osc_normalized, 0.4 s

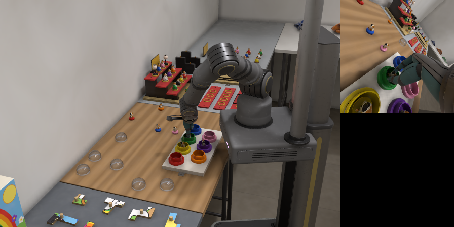R 302 -121 53, 0 0 -100, -21 -98 0, 5, tips 13 27 105, 13 52 106, 6 37 59. Base. Camera 418 1363 936, -2 -89 -46, -100 4 -3

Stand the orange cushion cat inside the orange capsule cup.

[-0.001, -0.003, 0.027, 0.000, 0.000, 0.000, 0.74, 0.000, -0.022, 0.001, 0.000, 0.014, 0.001, 0.000, 0.000, 0.008, 0.000, 0.000, 0.000]
